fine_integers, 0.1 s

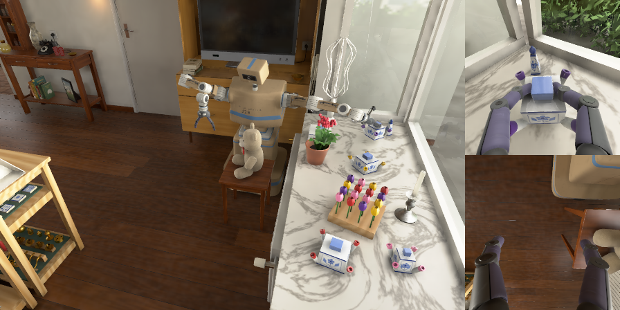R 348 -318 -17, 0 0 -100, 0 100 0, 126, tips 0 -74 146, 0 74 147. L 289 835 135, -57 66 -50, 76 65 -1, 27, tips 0 22 146, 0 -22 146. Base. Camera 2213 475 1110, -79 -25 -56, -28 96 -2
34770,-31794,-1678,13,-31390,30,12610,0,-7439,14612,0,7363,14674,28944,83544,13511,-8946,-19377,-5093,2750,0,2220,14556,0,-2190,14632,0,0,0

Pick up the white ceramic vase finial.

34763,-31766,-1669,13,-31389,28,12610,0,-7436,14613,0,7360,14675,32454,85509,13428,-10602,-18778,-6066,1268,0,-11,13595,0,1000,13157,1,0,0
